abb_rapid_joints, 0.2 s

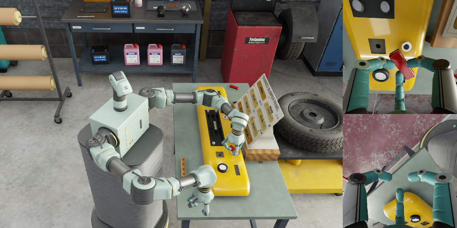R joints 102 25 -107 86 -107 95 73, 554 -132 128, 0 0 -100, -71 70 0, 38, tips 0 -27 133, 23 14 133, -23 14 132. L joints 82 42 -74 83 -141 124 58, 566 286 123, 0 0 -100, 48 88 0, 25, tips 0 25 133, 17 -10 133, -14 -9 132. Torso joints 328. Base. Camera 785 -908 1382, -35 68 -65, 88 47 2
T_ROB_R: MoveAbsJ [102.2,25.5,-107.2,85.6,-106.6,94.8,73.3], vmax, fine, tool0;
T_ROB_R: g_MoveTo 38.0;
T_ROB_R: Set_thumb [0.0,-27.0,132.6];
T_ROB_R: Set_index [23.3,13.6,132.8];
T_ROB_R: Set_middle [-23.3,13.6,132.4];
T_ROB_L: MoveAbsJ [82.2,41.9,-73.8,83.4,-141.0,124.2,58.3], vmax, fine, tool0;
T_ROB_L: g_MoveTo 24.5;
T_ROB_L: Set_thumb [0.0,24.8,132.7];
T_ROB_L: Set_index [16.9,-9.8,132.5];
T_ROB_L: Set_middle [-13.8,-9.0,132.4];
Set_torso [328.3];
Set_base [0.0,0.0,0.0];

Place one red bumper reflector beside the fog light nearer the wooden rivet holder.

T_ROB_R: g_MoveTo 38.2;
T_ROB_R: Set_index [23.5,13.7,132.9];
T_ROB_R: Set_middle [-23.4,13.8,132.3];
T_ROB_L: MoveAbsJ [84.4,38.1,-76.0,79.4,-139.4,123.1,49.8], vmax, fine, tool0;
T_ROB_L: g_MoveTo 9.6;
T_ROB_L: Set_thumb [0.0,19.9,130.7];
T_ROB_L: Set_index [16.5,-7.1,131.5];
T_ROB_L: Set_middle [-11.8,-4.5,130.3];
Set_base [0.0,0.1,0.0];
